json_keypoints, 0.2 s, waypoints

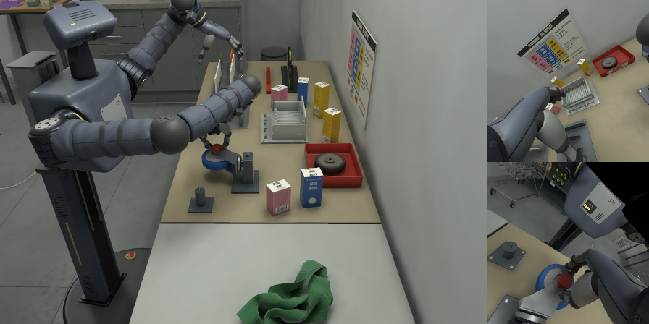R 428 31 117, 0 0 -100, -100 -7 0, 26, tips 14 26 124, 24 66 125, 6 67 125, -10 41 63, -21 39 57. L 388 271 304, 0 -1 -100, -93 -37 0, 96, tips 15 19 119, 21 -113 120, 4 -113 122, -13 -113 118, -28 -110 98. Base. Camera 776 -1053 801, -20 81 -55, 98 22 -3
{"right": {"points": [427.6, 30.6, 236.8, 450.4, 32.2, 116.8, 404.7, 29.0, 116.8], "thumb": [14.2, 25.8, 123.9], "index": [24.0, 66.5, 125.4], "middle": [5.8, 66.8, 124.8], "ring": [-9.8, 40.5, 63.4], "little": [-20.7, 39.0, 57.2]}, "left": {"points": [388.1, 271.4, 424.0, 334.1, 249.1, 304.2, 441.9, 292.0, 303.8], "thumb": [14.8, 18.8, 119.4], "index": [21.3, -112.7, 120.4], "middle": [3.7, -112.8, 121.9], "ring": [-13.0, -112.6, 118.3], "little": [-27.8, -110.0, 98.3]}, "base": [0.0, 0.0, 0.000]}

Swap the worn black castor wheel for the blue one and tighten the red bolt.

{"right": {"points": [427.9, 29.3, 236.7, 442.2, 24.0, 116.7, 413.4, 34.7, 116.7], "thumb": [16.8, 46.2, 117.5], "index": [21.9, 54.5, 122.1], "middle": [5.5, 56.2, 120.8], "ring": [-9.8, 40.5, 60.4], "little": [-20.1, 39.3, 55.1]}, "left": {"points": [387.9, 270.2, 424.3, 333.9, 248.0, 304.5, 441.7, 291.0, 304.2], "thumb": [15.2, 19.2, 120.0], "index": [21.3, -113.1, 120.0], "middle": [3.8, -112.2, 121.4], "ring": [-12.9, -112.8, 118.2], "little": [-27.7, -110.1, 98.4]}, "base": [0.1, 0.0, 0.000]}
